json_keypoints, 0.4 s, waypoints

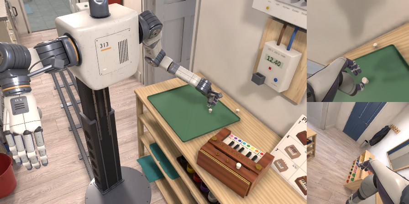R 390 -410 577, 0 0 -100, 94 -34 0, 96, tips 15 -12 123, 21 106 124, 4 106 125, -13 107 122, -28 104 102. L 217 612 62, -1 3 -100, 9 -100 -3, 28, tips 15 -25 124, 24 -69 125, 6 -69 125, -10 -40 66, -22 -40 59. Base. Camera 905 -492 1056, -59 53 -61, 66 75 0
{"right": {"points": [390.4, -410.3, 697.1, 335.8, -390.5, 577.1, 444.9, -430.0, 577.1], "thumb": [15.0, -12.1, 123.1], "index": [21.1, 105.7, 124.2], "middle": [4.0, 106.3, 125.3], "ring": [-12.5, 106.7, 121.6], "little": [-28.1, 104.4, 102.2]}, "left": {"points": [217.6, 609.4, 182.1, 218.7, 588.4, 61.5, 214.4, 636.6, 62.8], "thumb": [15.0, -25.2, 124.4], "index": [24.1, -68.6, 125.3], "middle": [6.0, -68.6, 124.8], "ring": [-9.8, -39.8, 65.8], "little": [-21.6, -39.6, 59.1]}, "base": [0.0, 0.0, 0.000]}

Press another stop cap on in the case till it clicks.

{"right": {"points": [390.5, -410.3, 697.1, 335.9, -390.5, 577.2, 444.9, -430.0, 577.1], "thumb": [14.9, -12.0, 123.1]}, "left": {"points": [216.9, 607.4, 146.9, 218.4, 583.6, 26.2, 213.1, 637.3, 27.7], "thumb": [15.0, -22.2, 124.4], "index": [24.1, -71.6, 125.3], "middle": [6.0, -71.6, 124.8], "ring": [-9.9, -39.7, 65.8], "little": [-21.4, -39.6, 59.2]}, "base": [0.1, 0.0, 0.000]}
